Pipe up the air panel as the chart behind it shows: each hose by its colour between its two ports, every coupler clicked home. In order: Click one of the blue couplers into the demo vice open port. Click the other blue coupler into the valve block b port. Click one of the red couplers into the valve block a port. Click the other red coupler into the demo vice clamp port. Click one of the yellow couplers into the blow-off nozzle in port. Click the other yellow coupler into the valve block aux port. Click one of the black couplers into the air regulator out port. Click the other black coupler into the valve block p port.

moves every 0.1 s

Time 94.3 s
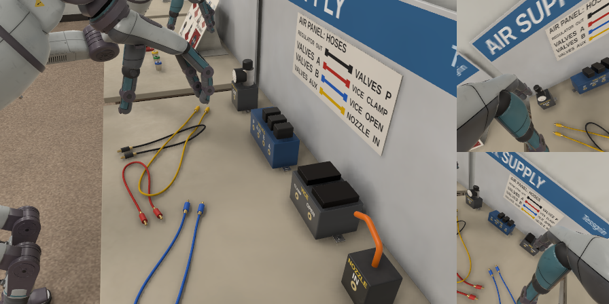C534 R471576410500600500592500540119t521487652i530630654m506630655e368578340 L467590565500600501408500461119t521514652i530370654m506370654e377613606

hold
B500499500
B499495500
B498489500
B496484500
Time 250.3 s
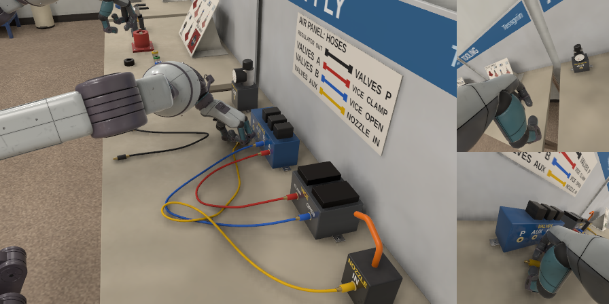C534 R506668513521597506582486445006t525539633i527576635m509554593e443584419 L403597585500600500435500424013t524465633i526418635m508446593e285581607

R500502500t499502500i500495500
R500503500i500495500
Rt500503500i501495500
R501503499t500499500i500499500
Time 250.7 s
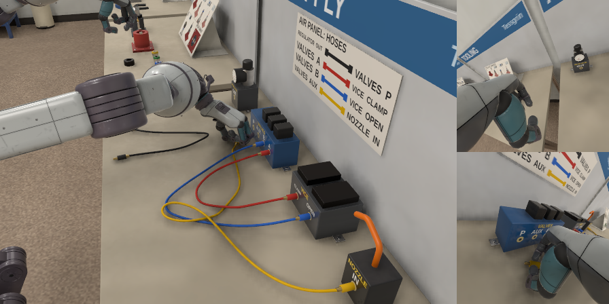C534 R506668513521597506582486444002t524540633i527572636m509554593e443584419 L403597585500600500435500424013t524465633i526418635m508446593e285581607

Rt500504498i501495497m500500498
Rt501510495i502490494m500499496
R500503500t502515493i503487492
Rm500500496
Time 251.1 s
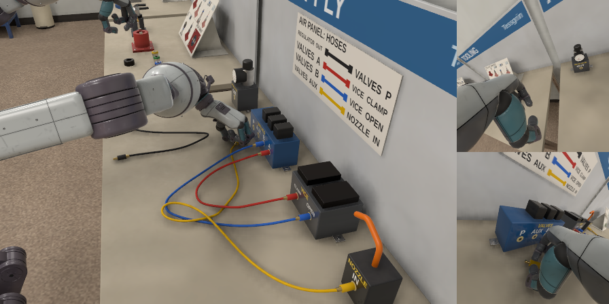C534 R506669513521598506582486444000t525542632i528570634m509553589e443584419 L403598585500600500435500424013t524465633i526418635m508446593e285581607

Rt501515494i502486493m500500496
Rm500500496
Rm500500496
Rm500500496
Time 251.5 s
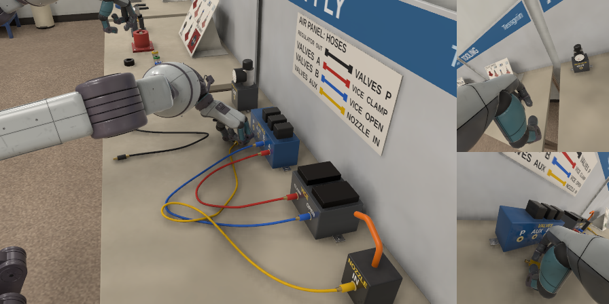C534 R506669513521597506582486444000t525543632i527570635m509554584e443584419 L403597585500600500435500424013t524465633i526418635m508446593e285581607

hold
R500499500m500500496
R500496500
R497489499t501512495i503487493m500501498
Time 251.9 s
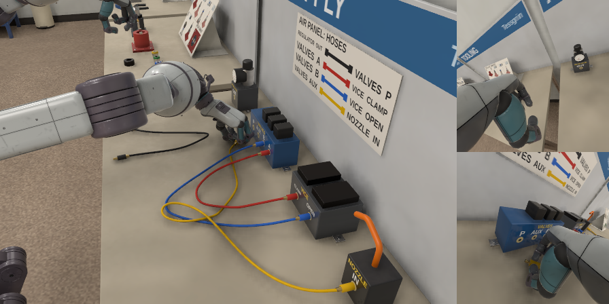C534 R506668513521598506582486445000t525543632i527570635m509554580e443584419 L403598585500600500435500424013t524465633i526418635m508446593e285581607

R491483497t500508497i502491495m500502498
R482480495500501500500t500505498i501494497
R475481494500502500500
R475486493500506501500t501506497i501493496
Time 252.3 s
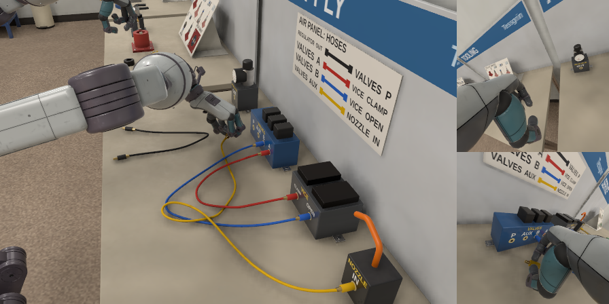C534 R497659511522597506581486442001t525542633i528570635m509556578e443578415 L403597585500600500435500424013t524465633i526418635m508446593e285581607

R480491492500510502500t500508496i501491495
R487497493500514502500t501510495i502490494
R491500494500517503500t501511495i502489494
R493501495500519503500t501513494i502487492
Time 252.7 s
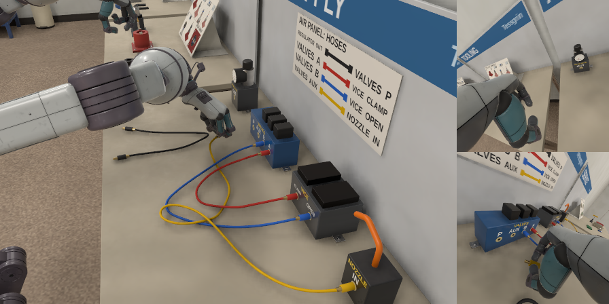C534 R492658507520598503566489426000t525542632i527570635m509556578e442578417 L403598585500600500435500424013t524465633i526418635m508446593e285581607

R494501495501519502500t501514493i502486491e498505515
R494500495501519502500e498505514
R494500494501519502500t501515493i503484491e498505513
R493502494501518502500
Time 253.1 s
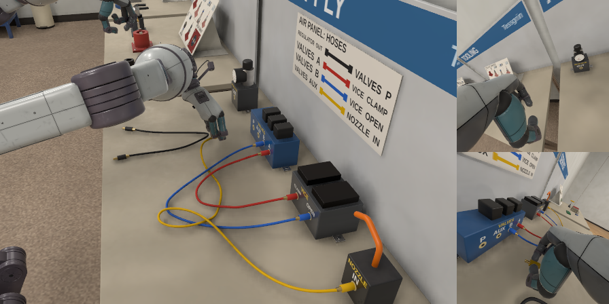C534 R489658505518598500543492410000t525542633i530570635m509556578e441580422 L403598585500600500435500424013t524465633i526418635m508446593e285581607

R494502495501518502500e497501512
R495501495501518502500e495494514
R495501495501518502500e494492514
R495501496502517502500t503516492e495493512
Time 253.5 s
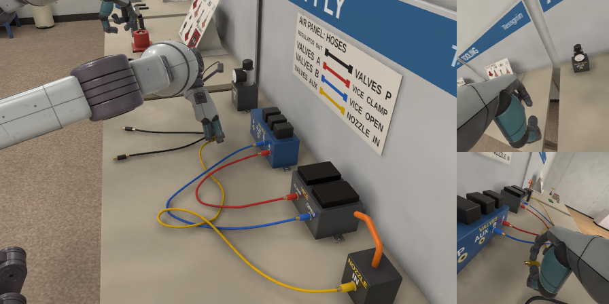C534 R486659502515599498517495402000t523542633i533569635m509556578e439578427 L403598585500600500435500424013t524465633i526418635m508446593e285581607

R496501496502516502500
R497500497501511501500
R498501498500507501500t504514493i497487492
Rt504510496i496490495
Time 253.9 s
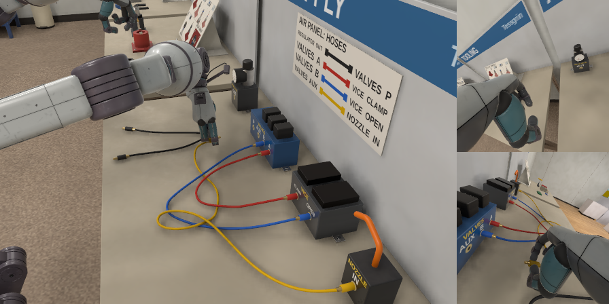C534 R485659501514599497503497400000t523543633i532569635m509556578e439579429 L403598585500600500435500424013t524465633i526418635m508446593e285581607

Rt504507497i497493496
Ri500493496
hold
hold
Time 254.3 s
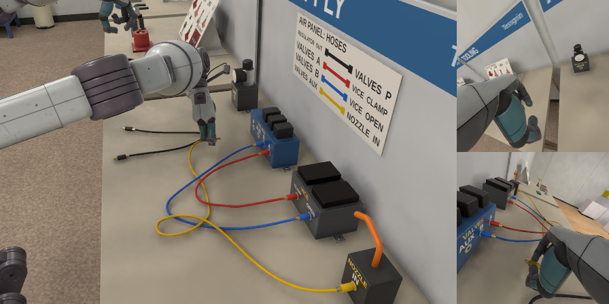C534 R485659501513599497503496400000t525542633i527570636m509556578e439579429 L403598585500600500435500424013t524465633i526418635m508446593e285581607

R509501501500499500500
R518501503500497500500
R529503505500495500500
R538504507500494500500t502509496i502492495
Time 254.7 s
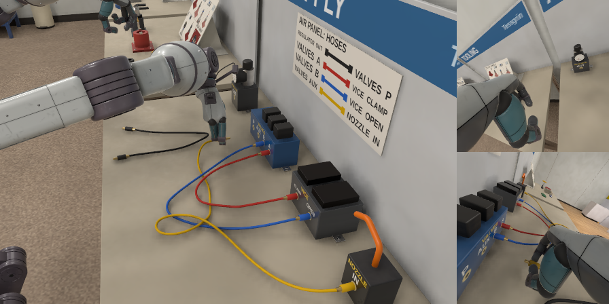C534 R495660503513599497508496400000t525542633i527570636m509556578e438581432 L403597585500600500435500424013t524465633i526418635m508446593e285581607

R540504508500494500500t502511496i502490494
R538502508500494499500t502512495i502489493
R530501507500496498500t502513494i502487492
R522500505500498498500t502515493i503486491
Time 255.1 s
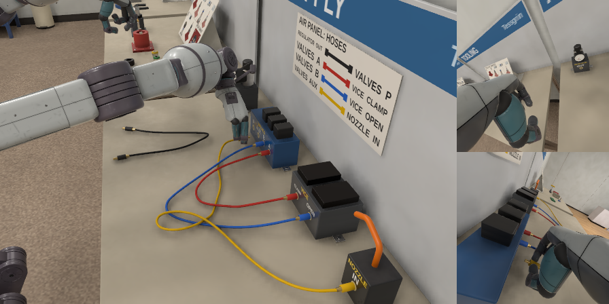C534 R508661506512599498514496401000t525542633i527570636m509556578e436587442 L403598585500600500435500424013t524465633i526418635m508446593e285581607

R513500503i503485491
R505500502
R502500501t502514494i502486492
Rt501510496i498490494
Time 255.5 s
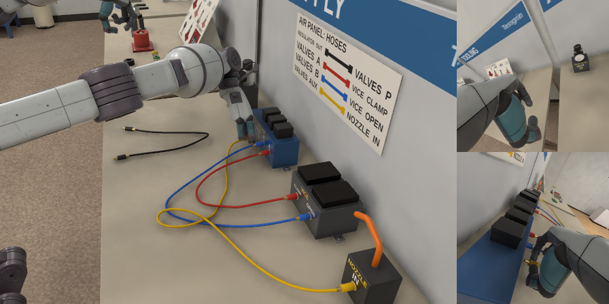C534 R512661507514599498515496401000t525543633i530570636m509556578e434589445 L403598585500600500435500424013t524465633i526418635m508446593e285581607

Rt502507497i498492495
Ri500493495
Ri501493496
Rt502507497
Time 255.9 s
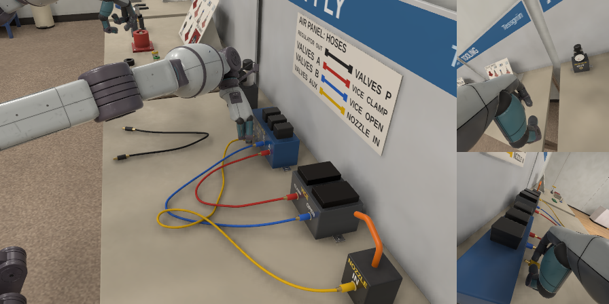C534 R512661507514599498515496401000t525543633i527570636m509556578e434589445 L403598585500600500435500424013t524465633i526418635m508446593e285581607

hold
Ri502492495
Ri501492496
R501500500
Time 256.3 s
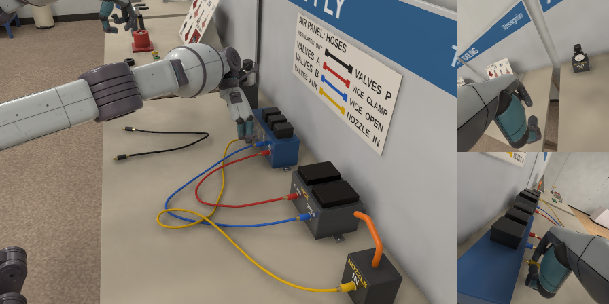C534 R512661507514599498515496401000t526542633i527570636m509556578e435589445 L403598585500600500435500424013t524465633i526418635m508446593e285581607

R502500500
R504500501
R506500502
R506500503
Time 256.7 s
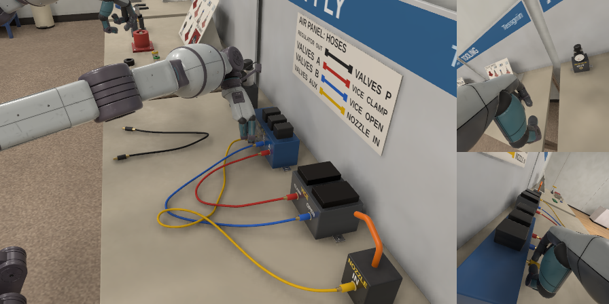C534 R514661507514599498515496401000t526542633i527570636m509556578e434591447 L403598585500600500435500424013t524465633i526418635m508446593e285581607

R505500502500501500500
R504500501
R503500501500501501500
hold
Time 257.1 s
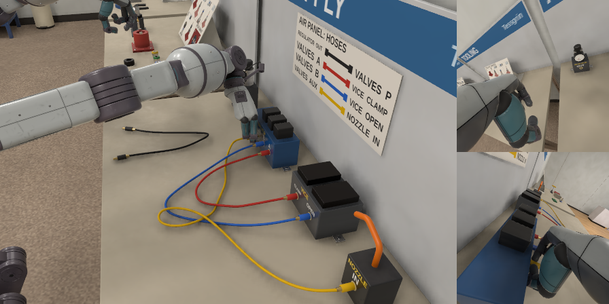C534 R515661508512599498514496401000t525543633i527571636m509556578e432593450 L403597585500600500435500424013t524465633i526418635m508446593e285581607

Rt502508497i502490495
Rt501510496i502489494
Rt502511495i503488492
Rt502513494i503486491
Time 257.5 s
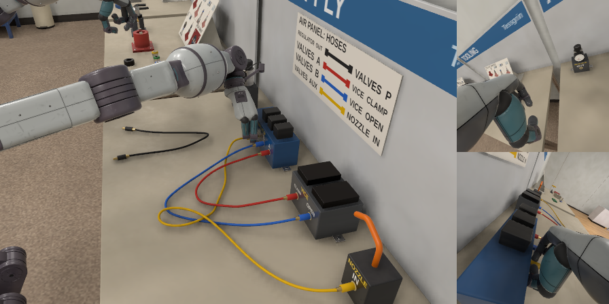C534 R516661508512599498514496401000t525543633i528570636m509556578e432593450 L403597585500600500435500424013t524465633i526418635m508446593e285581607

R502499500t503514494i503485491
R503499501t503515493i503484490
R503499502t502508496i502491495e499509505
R501500501500501500500t501501500i501499500e500507502
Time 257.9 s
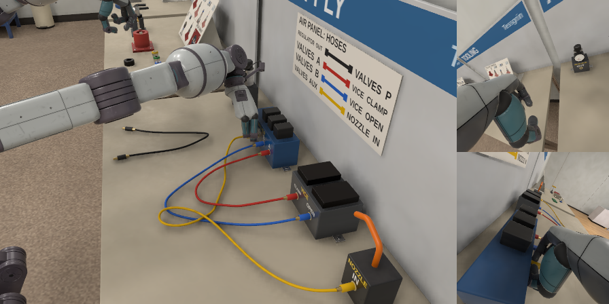C534 R516660509512599498514496401000t525543633i527570636m509556578e432595451 L403597585500600500435500424013t524465633i526418635m508446593e285581607

R498502499t500499500i501500500e503503495
R492502498t500499500i500501500
R488502497t500499499i500501499
R487501497t501499499i500501499
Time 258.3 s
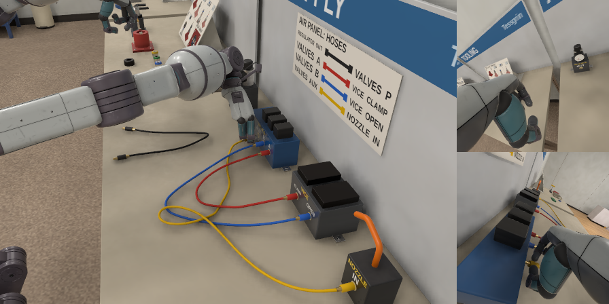C534 R512661508513599498513496401003t524541633i528572636m509556578e434594447 L403598585500600500435500424013t524465633i526418635m508446593e285581607

R490501498t500507498i500494497m500498514
Rt501513496i501488495m500498510
Rt502518493i503483491m500500504
R501500500t502515493i503484491m500500496
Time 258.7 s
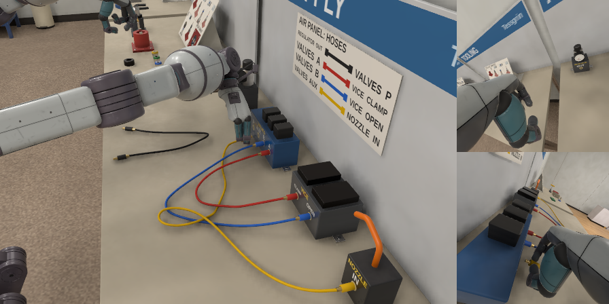C534 R511662507513599498513496401000t524543633i527572637m509554586e435593444 L403598585500600500435500424013t524465633i526418635m508446593e285581607

R502499500t501510495i502488493
R503498500t501506497i502491495m500500496
R503498501m500500496
R504499501
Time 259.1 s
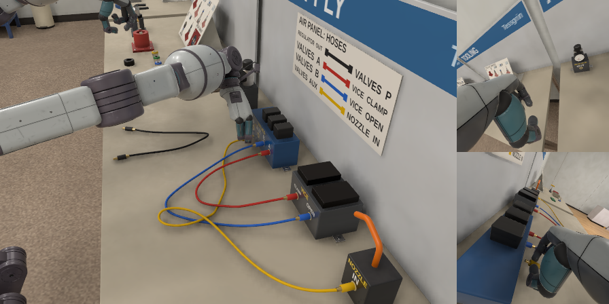C534 R512661508512599498513496401000t524543633i527571636m509554581e435593445 L403598585500600500435500424013t524465633i526418635m508446593e285581607

R505499501m500501497
R505500501
R505500501
R505500501
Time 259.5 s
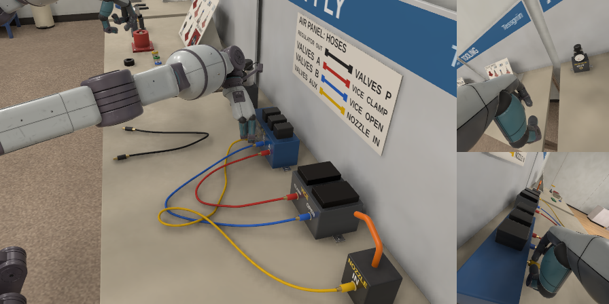C534 R514661508512599498513496401000t524543633i527571636m509555579e433594448 L403598585500600500435500424013t524465633i526418635m508446593e285581607

R504500501
hold
hold
hold
Rt500507497m500501500
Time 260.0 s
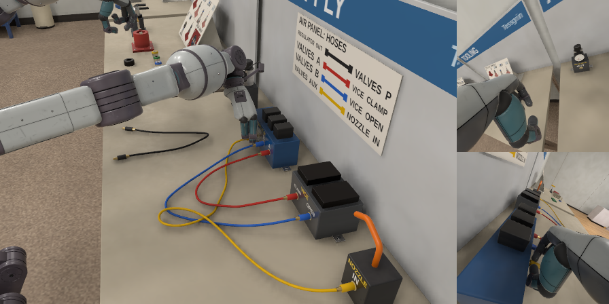C534 R515661508512599498513496401000t524543633i527571636m509555579e433595449 L403598585500600500435500424013t524465633i526418635m508446593e285581607

hold
hold
hold
hold
hold
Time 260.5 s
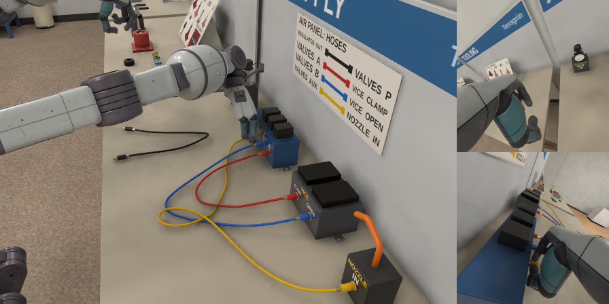C534 R515661508512599498513496401000t524543633i527571636m509556579e433595449 L403598585500600500435500424013t524465633i526418635m508446593e285581607

hold
hold
hold
hold
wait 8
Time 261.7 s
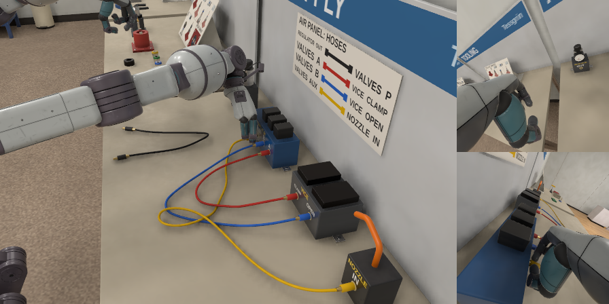C534 R515661508512599498513496401000t523543633i527571636m509556579e433595449 L403598585500600500435500424013t524465633i526418635m508446593e285581607

hold
hold
hold
hold
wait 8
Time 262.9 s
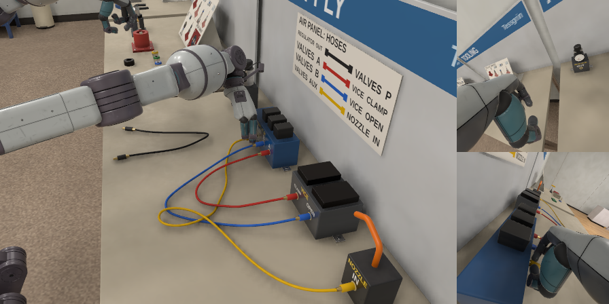C534 R515661508512599498513496401000t523543633i527571636m509556579e433595449 L403598585500600500435500424013t524465633i526418635m508446593e285581607

hold
hold
hold
hold
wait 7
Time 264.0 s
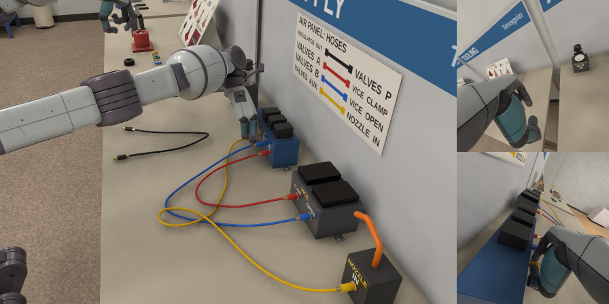C534 R515661508512599498513496401000t523543633i527571636m509556579e433595449 L403598585500600500435500424013t524465633i526418635m508446593e285581607

Rt502506498
hold
hold
hold
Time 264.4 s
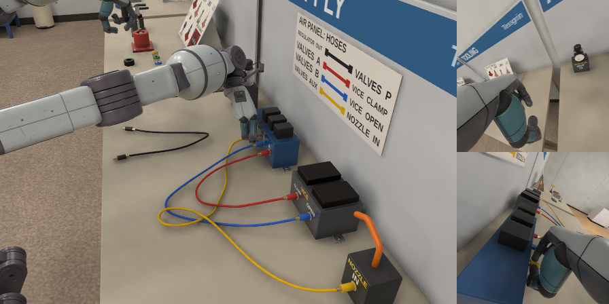C534 R515661508512599498513496401000t524543633i527571636m509556579e433595449 L403598585500600500435500424013t524465633i526418635m508446593e285581607

hold
hold
hold
hold
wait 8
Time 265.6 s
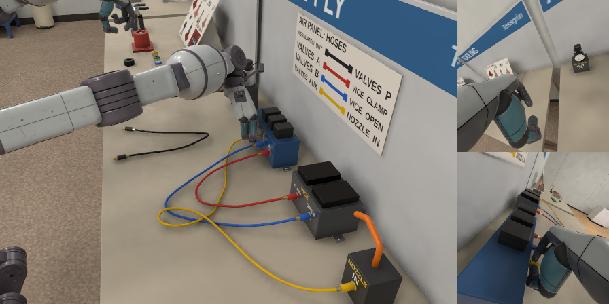C534 R515661508512599498513496401001t524543633i527571636m509556579e433595449 L403598585500600500435500424013t524465633i526418635m508446593e285581607

hold
hold
hold
hold
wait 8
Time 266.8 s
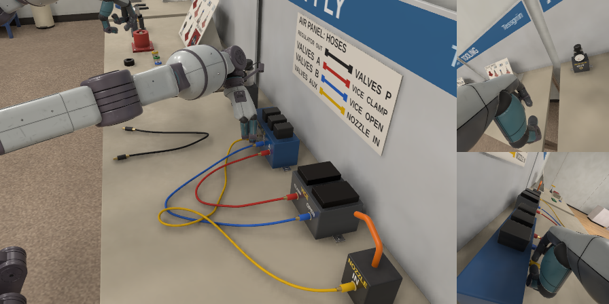C534 R515661508512599498513496401001t524543633i527571636m509556579e433595449 L403598585500600500435500424013t524465633i526418635m508446593e285581607

hold
hold
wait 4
R497500499
R494500498
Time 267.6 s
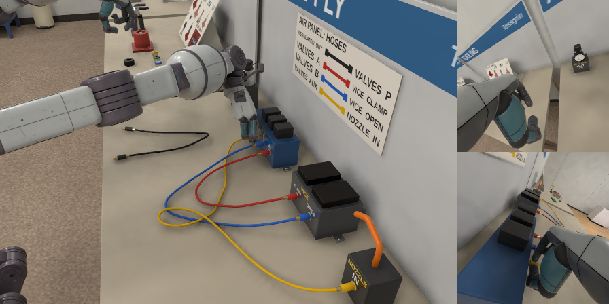C534 R514661508512599498513496401001t524543633i527571636m509556579e433595449 L403598585500600500435500424013t524465633i526418635m508446593e285581607

R490500497500499500500t501508497i502490494
R488500497500497500500t501509496i502489493
R488500499500493500500t501511495i502488492
R490500501501488500500t501512494i502486491
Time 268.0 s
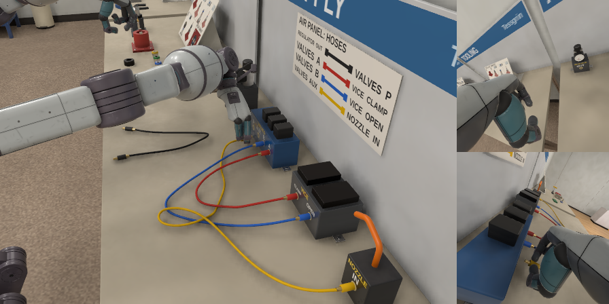C534 R510661507513599498519496402001t524543633i527571636m509556579e437591441 L403598585500600500435500424013t524465633i526418635m508446593e285581607

R491501503501485500500t502514494i503485491
R492500503501484500500t503516493i504483490
R492501503501483500500
R492501502502483500500
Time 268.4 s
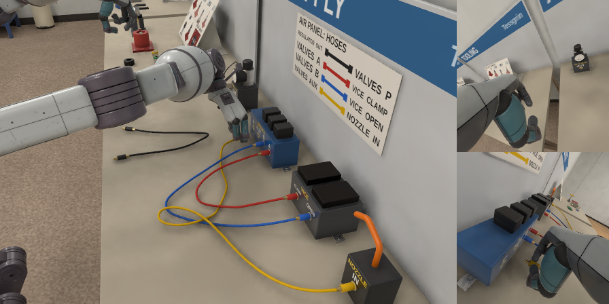C534 R506661508514599503542497409000t524543634i527571636m509556579e440586431 L403598585500600500435500424013t524465633i526418635m508446593e285581607

R492501503502483500500
R492501503502483499500
R492502503501483500500
R492501503501483500500
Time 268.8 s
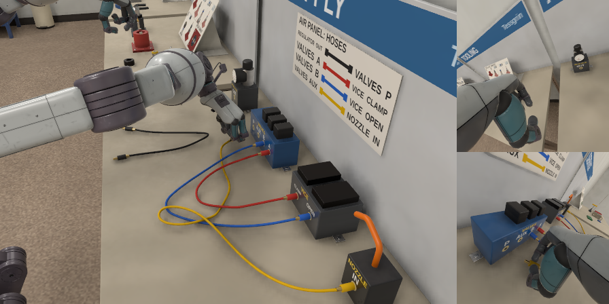C534 R502662510513599508564498423000t524543634i527571637m509556579e442582421 L403598585500600500435500424013t524465633i526418635m508446593e285581607

R493500503502483500500
R493501502502484500500
R494504502502487500500
R496507501501491500500
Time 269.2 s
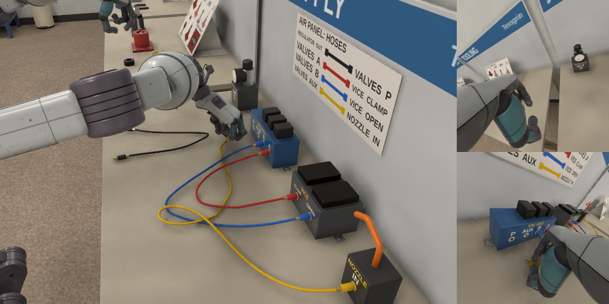C534 R499663511511599513580499440000t524543634i527571637m509556579e443580413 L403597585500600500435500424013t524465633i526418635m508446593e285581607

R498510501t502514493i504485490m500500499
R500512500t501512494i503486491
R501510500501500500500t500507497i499490494
R500506500t500505498i495494496
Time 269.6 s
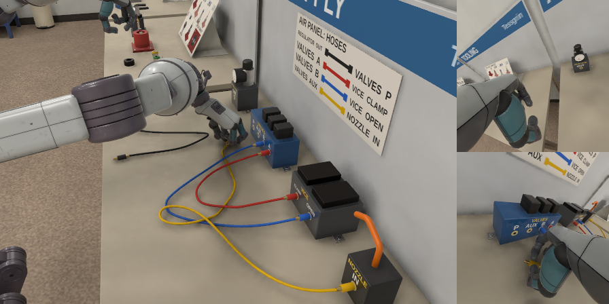C534 R499667512510598514582499443000t523543634i530570636m509556578e444582412 L403598585500600500435500424013t524465633i526418635m508446593e285581607

R500502500t502502500i503497499
Rt502500500i506499500
Rt501499500i505500500
Ri503501500
